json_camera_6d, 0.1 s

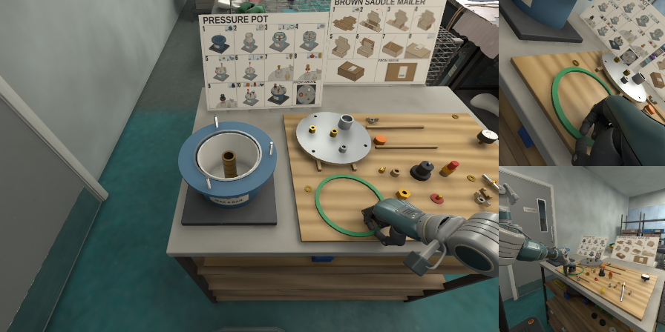R 297 157 555, -1 59 81, -40 -74 53, 0, tips 17 36 106, 19 54 108, 7 44 68, -10 40 60, -21 40 54. Base. Head 0 52. Camera 542, 0 -62 -78
{"arm": {"position": [0.297, 0.157, 0.555], "rotation": [-0.914, 0.322, -0.246, -0.405, -0.742, 0.534], "gripper": 0.000, "thumb": [0.017, 0.036, 0.106], "index": [0.019, 0.054, 0.108], "middle": [0.007, 0.044, 0.068], "ring": [-0.010, 0.040, 0.060], "little": [-0.021, 0.040, 0.054]}, "base": [0.000, 0.000, 0.000], "head": [0.000, 0.901]}

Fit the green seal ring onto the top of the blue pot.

{"arm": {"position": [0.298, 0.157, 0.554], "rotation": [-0.914, 0.321, -0.246, -0.405, -0.740, 0.537], "gripper": 0.000, "thumb": [0.021, 0.060, 0.089], "index": [0.025, 0.031, 0.089], "middle": [0.007, 0.044, 0.065], "ring": [-0.010, 0.041, 0.057], "little": [-0.021, 0.040, 0.052]}, "base": [0.000, 0.000, 0.000], "head": [0.000, 0.901]}
